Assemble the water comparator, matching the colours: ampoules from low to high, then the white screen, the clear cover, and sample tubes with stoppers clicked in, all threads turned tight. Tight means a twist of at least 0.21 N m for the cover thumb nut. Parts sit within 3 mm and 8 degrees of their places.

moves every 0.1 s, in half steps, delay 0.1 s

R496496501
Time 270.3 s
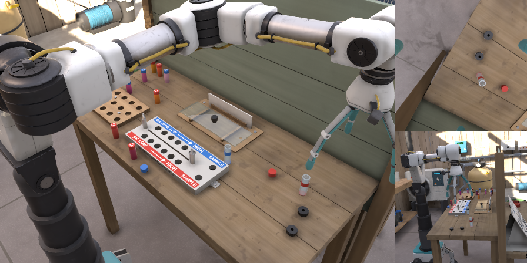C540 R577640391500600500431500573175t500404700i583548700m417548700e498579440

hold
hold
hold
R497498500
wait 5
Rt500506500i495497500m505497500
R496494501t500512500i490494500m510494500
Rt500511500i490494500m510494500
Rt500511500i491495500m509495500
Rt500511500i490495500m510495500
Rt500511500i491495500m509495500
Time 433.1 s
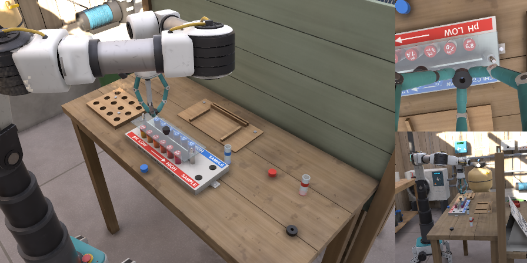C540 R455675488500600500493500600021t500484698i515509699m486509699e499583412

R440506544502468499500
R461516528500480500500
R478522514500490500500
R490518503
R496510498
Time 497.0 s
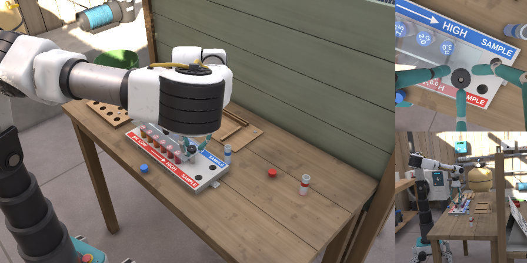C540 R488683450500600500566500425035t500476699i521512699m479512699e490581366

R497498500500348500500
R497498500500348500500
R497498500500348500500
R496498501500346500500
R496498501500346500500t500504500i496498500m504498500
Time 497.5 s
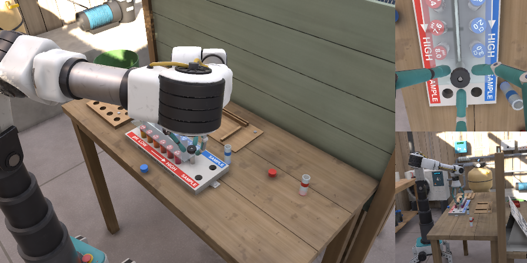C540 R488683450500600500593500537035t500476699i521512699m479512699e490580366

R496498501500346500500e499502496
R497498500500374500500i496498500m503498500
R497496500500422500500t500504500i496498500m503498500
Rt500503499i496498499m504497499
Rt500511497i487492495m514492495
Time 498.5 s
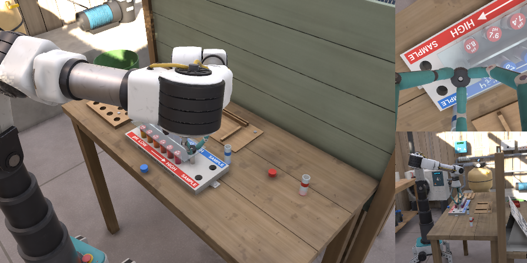C540 R488683450500600500530500595021t500482698i514508699m486509698e490581366

R497496500500624500500
R496496501500638500500
R496496501500642500500t500516495i479488491m519487492
R496496501500642500500
R496496501500642500500
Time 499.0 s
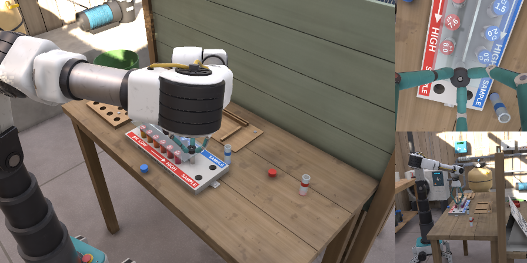C540 R488683450500600500597500525021t500482698i513508698m486509698e490581366

R496496501500642500500t500519493i477485489m523485489
R496496501500642500500t500521492i474483487m526482487
R496496501502642499500t500524491i471481485m529480485
R496496501502642499500
R496496501502642499500
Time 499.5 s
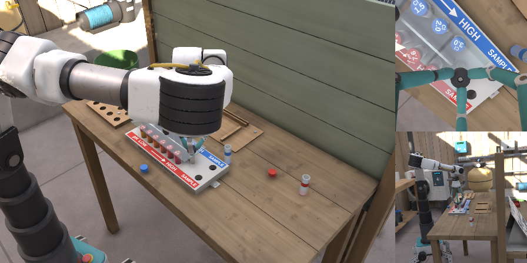C540 R488683450500600500578500437020t500483698i513509698m486509698e490581366

R497496502500642500500
R497496502500642500500
R497496502500642500500
R497496502502642499500
R497496502502642499500i472480485
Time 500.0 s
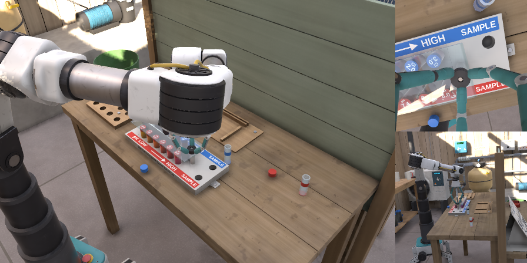C540 R488684450500600500474500403020t500483698i513509698m486509698e490581366

R497496502502642499500
R500496503502642499500
R500496503500642500500
R500496503500642500500
R500496503500642500500
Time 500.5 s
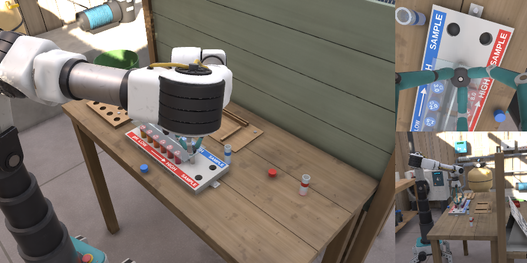C540 R487684450500600500404500473020t500483698i515507698m488510698e490581366

R500496500502644499500t500523492i469482485m526477486
R500496497502644499500i466485485m523478487
R499496496500644500500i464488485m520477488
R498496494500638500500i462490485m518475488
R499496498500612500500i462494485m517471487
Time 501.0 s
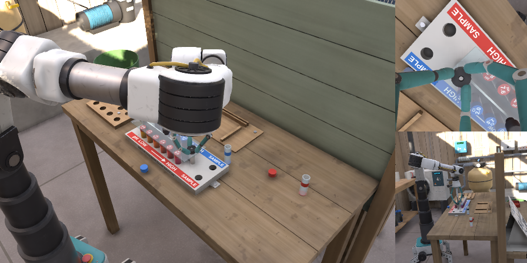C540 R488684450500600500428500569020t500483698i517498698m494515697e490581366

R497496500500582500500i462499485m515467486
R496494501500560500500t501521492i462503486m511464487
R497496500500494500500t501521493i462506487m509462488
Rt501521492i462508487m508461487
Rt501521492i461509487m509461487
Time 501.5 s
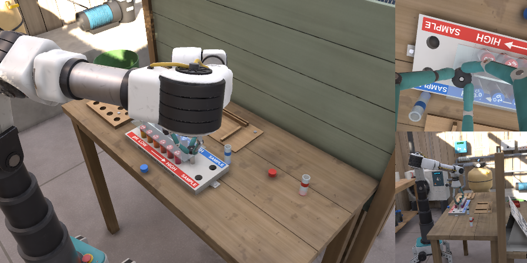C540 R488684450500600500449500586020t500484698i517498698m494515697e490581366

Rt501521492i461509486m511461486
Rt501521493i461509486
Rt501517494i468504489m512469489
R498496501t500506498i489500497m506491497
R498494501t500499500i501500500m500501500
Rt500499500i501501500m498500500
R497490500t500498500i500502500m497500500
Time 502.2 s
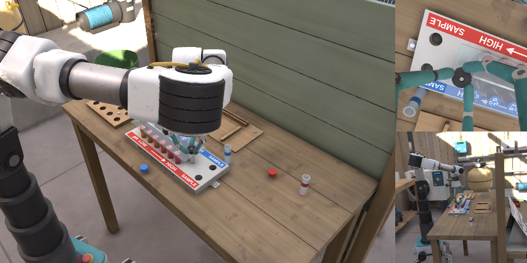C540 R488683450500600500447500585024t500482698i520499698m493517697e490580366

R497476500t500498500i500502500m497500500
R501456502
R529446505i500502500m498501500
R564446511500502500500i502505500m494500501
R599462517500504500500t500498501i502508501m492497502
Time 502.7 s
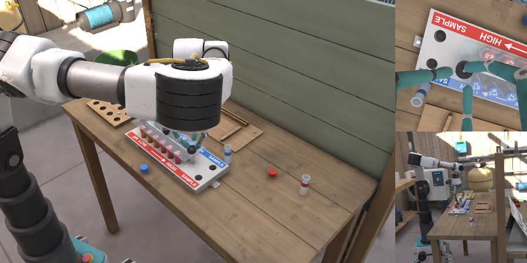C540 R492676451500600500447500585028t500480698i520503698m488517698e489578365

R617482520500506500500t500497501i501508501m492496501
R613510518t500497501i500506501m495497501
R596532516500504500500t500498501m497498501
R561544510
R531540507
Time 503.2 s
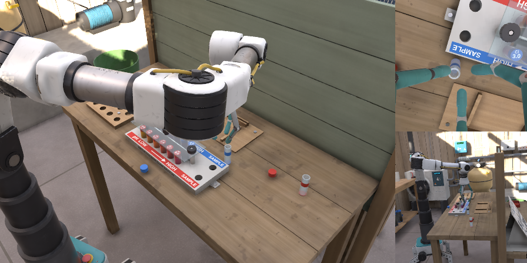C540 R513677454499600500450499587035t500476699i521511699m480513700e491585369

R508526501i500501500
hold
R497502500500500497500m499500500
hold
hold
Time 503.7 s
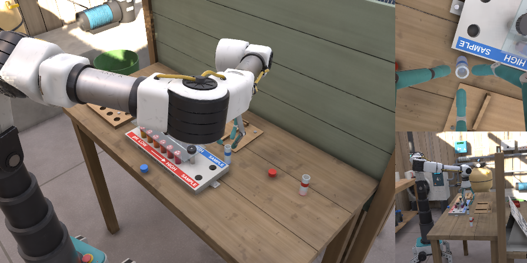C540 R516682455500600500450500587035t500476699i521512699m479512700e492589371

hold
hold
hold
R496498498
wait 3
R494514499e501498504
R494530499
R493540501
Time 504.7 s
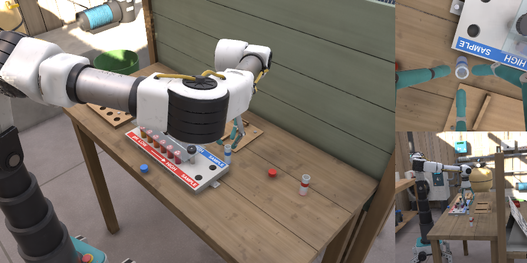C540 R516683455500600500450500587035t500476699i521512699m479512700e492588371

R496540501
R497524500500498500500
hold
hold
Rt500503500i498499500m503498500
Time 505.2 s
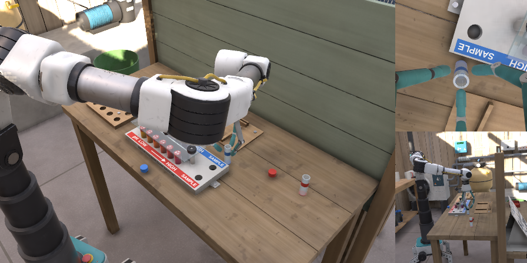C540 R516690455500600500450500586035t500476699i521512699m479512700e492591372

Rt500508500i493496500m505497500
R497498500t500505500i492495500m505497500
Rt500505500i496498500m505497500
Rt500501500m502499500
Rt500506498i494496497m507496497
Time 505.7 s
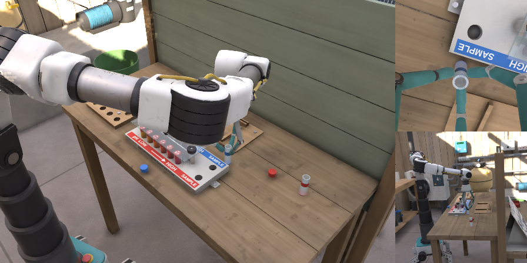C540 R516690455500600500450500586020t500483700i514509699m485509700e492591372

Rt500508497i491494496m509495496
Ri490494496m509494496
R497494500t500508497i489494496m510493496
R497478500m510493496
R496456498t500508497i488494496m511493496
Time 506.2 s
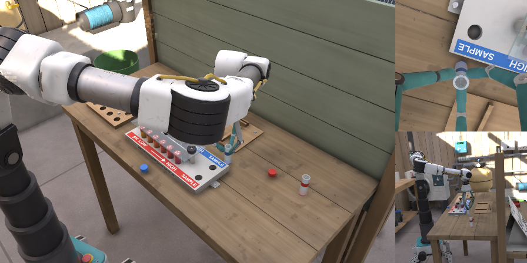C540 R516690455500600500450500586017t500485698i513508698m487508699e492591372

R492424496i488493496
R483404488t500509498
R459414466500498500500m512493496
R436446444500496500500i487493495
R430496440m512492495
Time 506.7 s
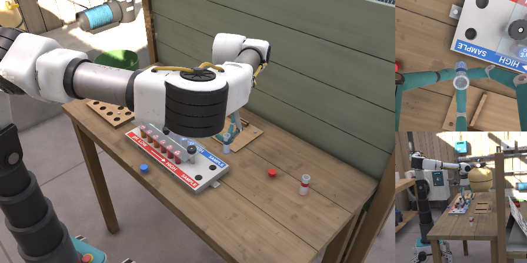C540 R512675452500600500449500586017t500485699i513508699m487508699e490578366

R443532450500496500500t500510497i487492495m513492495
R465548471i486492495
R483542488
R492524496m513491495
R496512498t500511496i485492494m514491494
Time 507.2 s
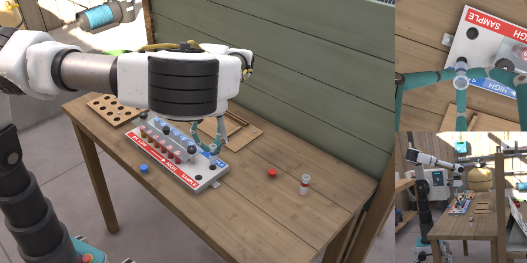C540 R504680444501600500447500585017t500485699i512508699m487508699e488571363

hold
Ri485491494m515491494
Rt500511496
hold
R497500500501500502500
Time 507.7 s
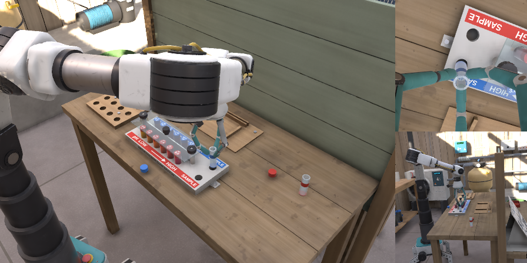C540 R503682444500600500447500585016t500486698i512508699m487508699e488572364

R496508498
R496516498502500503500
R496522498
R497526500
R497526500
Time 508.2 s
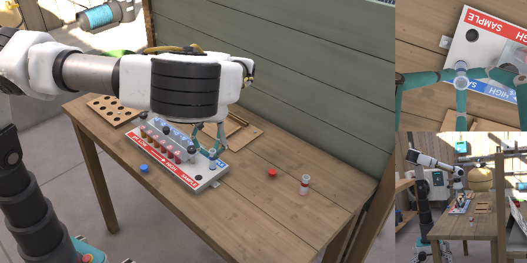C540 R503684444499600501447498585016t500486698i512508699m487508699e488573364

R497520500
hold
hold
hold
Rt500508498i488493496m511493496
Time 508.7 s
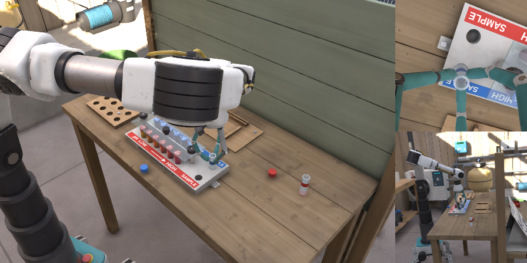C540 R503688444499600501447498585016t500486698i512508699m487508699e489575365

R497494500t500503499i496498499m504498499
Rt500499500i501500500m499500500
R497490500t500499500i501501500m499501500
R497476500t500498500i501501500m499501500
R502458499t500498500i502501500m498501500
R521440491t500495500i505503500m495502500
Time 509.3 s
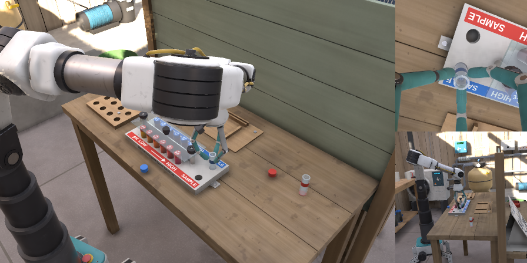C540 R503685443499600501447498585022t500483699i515509699m485510699e488573364

R546432482499498498500t500494500i505503500m495502500
R578448470t500495501i504502500m496502500
R600470463500496500500
R614490457500496500500i501500500
R618496456
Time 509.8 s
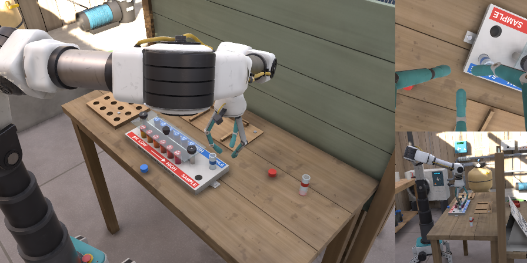C540 R520676438499600501446499584035t500476700i520512699m479512699e487568362

R617498455499496498500i501500500
R617496455
R615496456500496497500
R616498457500496497500
R618496456
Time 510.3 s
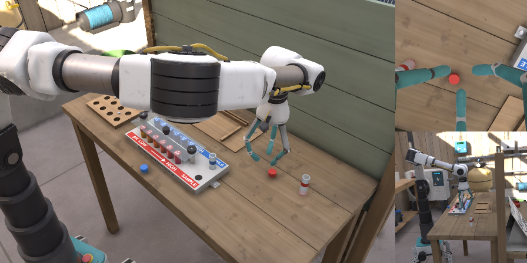C540 R543676429499600501444499583035t500476700i521512699m479512699e488572364

R615498456498496497500
R603508460
R585520466
R554526478499498498500
R526528488
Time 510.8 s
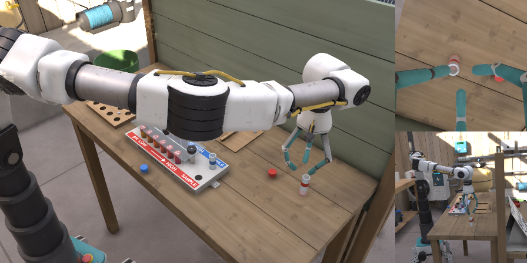C540 R566679421499600500442499581035t500476700i521512699m479512699e492587371

hold
hold
R496498498
hold
hold
R493506501
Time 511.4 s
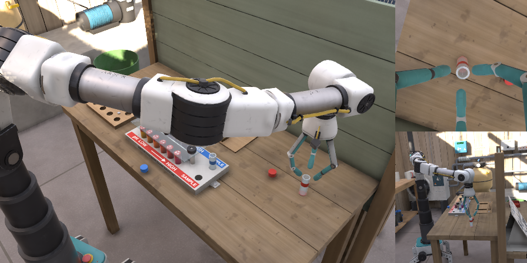C540 R569682420499600500441500581035t500476700i521512699m479512699e493591373

R490516500500500497500
R488528501
R493534501
R494530499
R496524498
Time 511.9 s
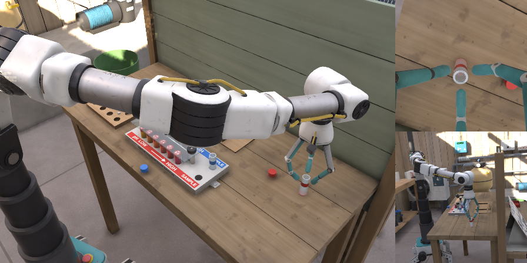C540 R568687420500600500441500581035t500476700i521512699m479512699e493592373

R496512498
hold
hold
Rt500503500i498499500m502499500
Rt500505500i493496500m507496500
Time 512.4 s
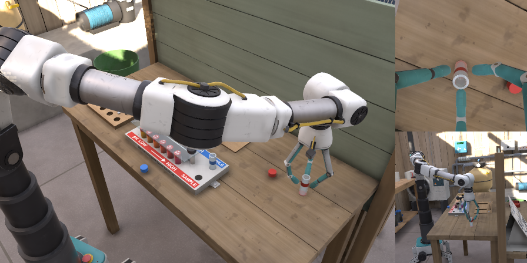C540 R568690420500600500441500581035t500476700i521512699m479512699e493594374

Rt500505500i491495500m509495500
Rt500505500i496498500m504498500
Rt500505500i497498500m503498500
Rt500504499i496497499m504497499
Rt500507497i489493496m511493496
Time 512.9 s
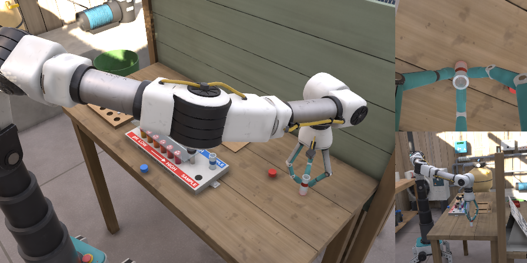C540 R568690420501600500441500581019t500484700i514508699m486508700e493594374

Rt500512495i483490493m517490493
R496492498
R496474498
R490452500
R467434506
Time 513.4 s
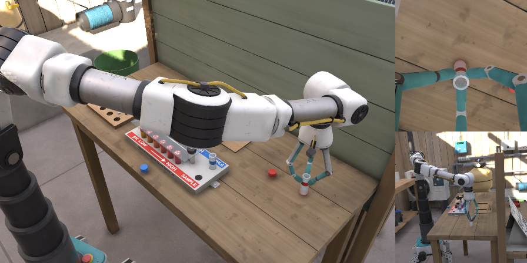C540 R568687420501600500441500581016t500485698i512507699m488507699e493592373

R435428510500498500500
R401446516500496500500
R376468520500494500500e478408459
R363490523501494502500e475424461
R359496524e475436468
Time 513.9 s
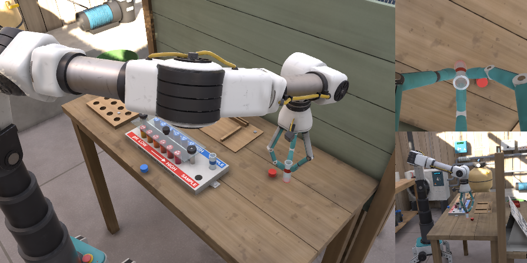C540 R549678424502600500439501579016t500485698i512507699m488507699e488572364

R360498523501496504500
R360498523500496503500
R360498523500494503500
R360498525501494502500
R359498524501494502500
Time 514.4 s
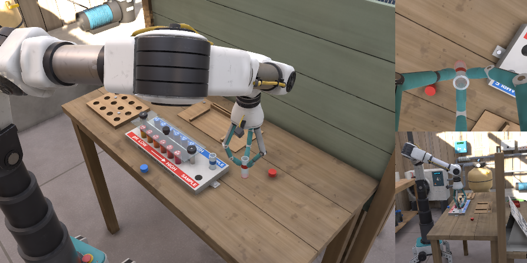C540 R522678428501600500436501577016t500485698i512507699m488507699e484562360

R362498524501494502500
R370502522
R386506520500496503500
R420516514
R455522507
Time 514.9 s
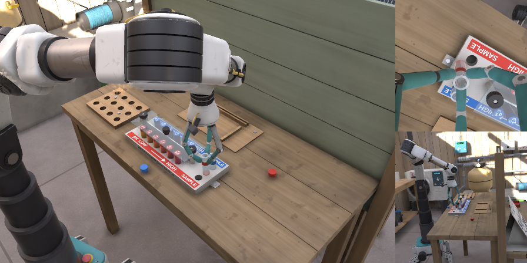C540 R494679434501600500434500575016t500485698i512507699m488507699e483557360

R481518502
R494510499
hold
hold
hold
R497500500503500500500
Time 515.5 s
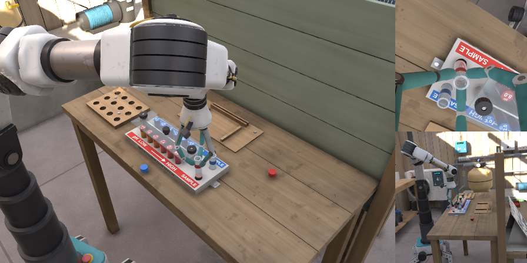C540 R492682434500600500433500575016t500485698i512507699m488507699e484559361

R498502497504500502500t500510497m517491493
R498508497505500504500
R498514497
R496520498504500502500
R496524498
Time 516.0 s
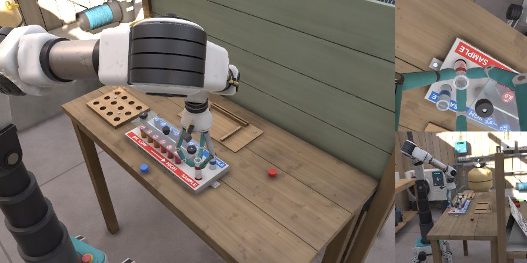C540 R492684434498600503433497575016t500485698i513507699m488507699e483559360

R497524500i483491493m516491493
R497520500
R497514500
hold
hold
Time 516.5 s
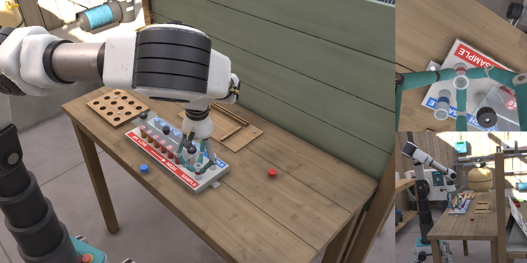C540 R492689434498600504433496575016t500485698i512507699m488507699e484561361

hold
R497496500t500507498i487494495m512493495
Rt500502500i496498499m504498499
R497494500t500499500i501500500m499500500
R496490501t500499500i501501500m499501500
R496474501t500499500i501501500m499501500
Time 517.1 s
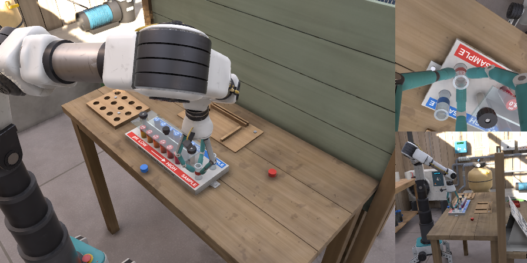C540 R492688433498600504433496575019t500483699i514508699m487508699e484561361

R494452502500498500500t500498500i502501500m499501500
R479430506499494498500t500494500i505503500m495503500
R457422513499488498500t500497500i503501500m497502500e481466485
R426438522499478498500t500493500i506503500m493504500e491486495
R401464532499466498500t500496500e507514502
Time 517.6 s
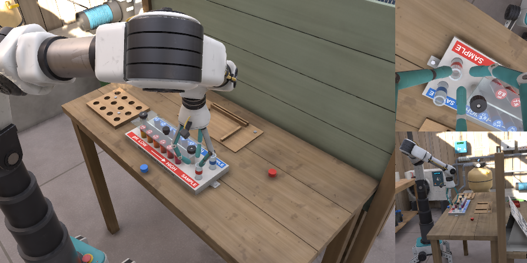C540 R488677435498600503430497572029t500478699i518510699m482511699e481555359

R383486538499458498500
R375496542498454497500t500499500
R381504539496454498500
R391514536496454498500
R406532533499460498500
